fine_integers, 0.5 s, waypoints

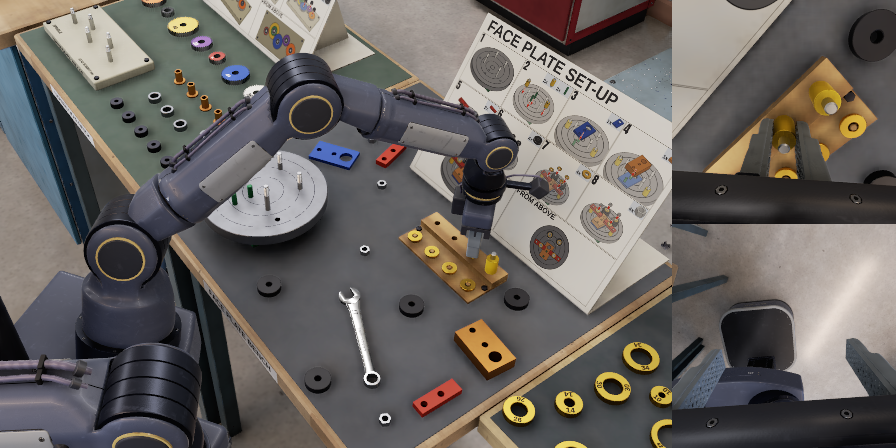R 399 -198 310, 0 0 -100, 0 -100 0, 110. L 515 519 42, 0 0 -100, 11 -99 0, 19. Base. Camera 650 -456 1046, -26 66 -70, 93 36 -1
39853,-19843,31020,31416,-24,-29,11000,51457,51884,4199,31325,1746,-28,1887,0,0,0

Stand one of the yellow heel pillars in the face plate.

39832,-19852,31022,31421,-24,-25,11000,50686,51898,11204,31336,1752,-9,0,3,7,-6
